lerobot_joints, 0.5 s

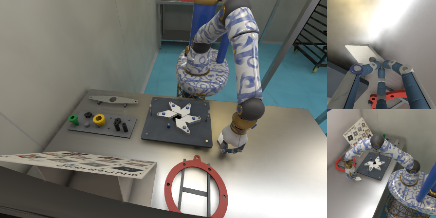R joints -16 45 -1 87 1 48 8, 568 144 31, 0 1 -100, 99 12 0, 7, tips 0 -11 147, 10 6 147, -10 6 147. Torso joints 559. Base. Camera 920 -62 620, -67 -12 -73, -17 99 -1
{"j1.pos": -16.3, "j2.pos": 44.9, "j3.pos": -0.9, "j4.pos": 87.1, "j5.pos": 1.4, "j6.pos": 48.1, "j7.pos": 7.8, "grip.pos": 5, "thumb_x.pos": 0.0, "thumb_y.pos": -11.3, "thumb_z.pos": 146.7, "index_x.pos": 10.5, "index_y.pos": 6.2, "index_z.pos": 146.6, "middle_x.pos": -9.7, "middle_y.pos": 5.6, "middle_z.pos": 147.1, "t1.pos": 558.7, "forward.pos": 0.0, "left.pos": 0.0, "turn_left.pos": 0.0}

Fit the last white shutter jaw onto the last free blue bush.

{"j1.pos": -16.3, "j2.pos": 45.0, "j3.pos": -0.9, "j4.pos": 87.1, "j5.pos": 1.4, "j6.pos": 47.9, "j7.pos": 7.8, "grip.pos": 0, "thumb_x.pos": 0.0, "thumb_y.pos": 5.3, "thumb_z.pos": 138.1, "index_x.pos": -9.0, "index_y.pos": -5.1, "index_z.pos": 133.9, "middle_x.pos": 10.7, "middle_y.pos": -6.4, "middle_z.pos": 133.5, "t1.pos": 558.6, "forward.pos": 0.0, "left.pos": 0.1, "turn_left.pos": 0.0}
